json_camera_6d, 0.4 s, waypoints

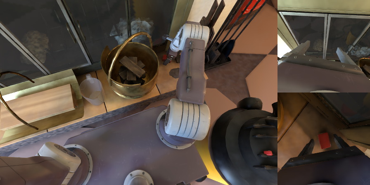R 188 -232 1012, -15 22 96, 30 -92 26, 78. L -478 -139 413, -31 -57 76, 95 -17 26, 110. Camera 855, 0 -41 -91
{"right": {"position": [0.188, -0.232, 1.012], "rotation": [-0.941, -0.330, -0.073, 0.301, -0.918, 0.259], "gripper": 0.078}, "left": {"position": [-0.478, -0.139, 0.413], "rotation": [0.023, -0.807, -0.591, 0.950, -0.166, 0.264], "gripper": 0.110}}

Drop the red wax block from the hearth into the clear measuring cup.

{"right": {"position": [0.188, -0.232, 1.012], "rotation": [-0.942, -0.326, -0.081, 0.294, -0.918, 0.266], "gripper": 0.020}, "left": {"position": [-0.478, -0.139, 0.413], "rotation": [0.023, -0.807, -0.591, 0.950, -0.166, 0.264], "gripper": 0.110}}
